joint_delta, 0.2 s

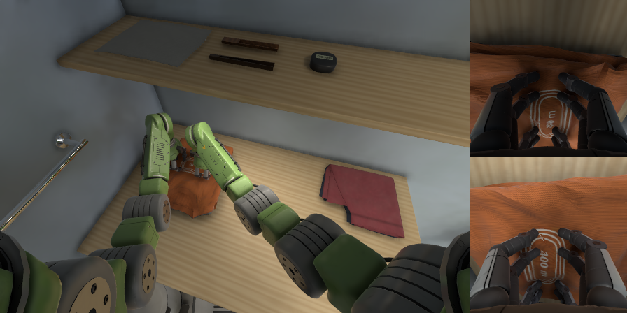R joints -35 39 3 52 144 109 14, 560 127 56, 8 4 -100, -96 26 -7, 30, tips 18 -23 147, 18 23 147, -18 23 147, -18 -23 147. L joints 7 19 28 52 142 118 -62, 599 257 56, 5 -2 -100, 97 -26 5, 29, tips 19 23 147, 18 -22 146, -18 -23 147, -18 23 147. Torso joints 740. Base. Head 0 54. Camera 107 2 797, 58 0 -81, 0 -100 0

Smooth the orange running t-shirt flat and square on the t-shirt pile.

R499494510511490521490501t500501500i500500500m500500500r500500500 L500496513504490518490501t500500500i500499500m500500500r500500500 B500500500
